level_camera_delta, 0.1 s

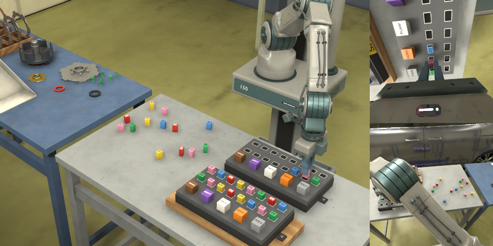R 361 1028 1258, 0 100 0, 65 0 76, 12. Camera 1107, 0 57 82, 100 0 0

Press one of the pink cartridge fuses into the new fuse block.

R499501500500500500488
